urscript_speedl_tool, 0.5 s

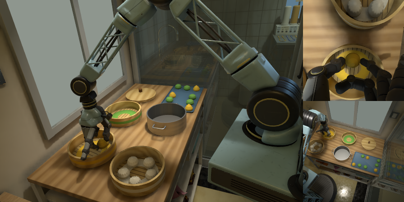R -280 571 765, 7 99 -8, -49 -4 -87, 42, tips 0 -36 176, 30 128 154, 0 30 179, -30 -25 119. Camera 654, -4 45 89, 100 8 0

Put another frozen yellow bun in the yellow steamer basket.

speedl(in_tool([-0.009, -0.006, 0.080, 0.00, 0.00, 0.00]), a=5)
rq_move(210)
set_thumb([0.000, 0.010, -0.001])
set_index([0.000, 0.000, 0.000])
set_middle([0.000, 0.000, 0.000])
set_ring([0.000, 0.000, 0.000])
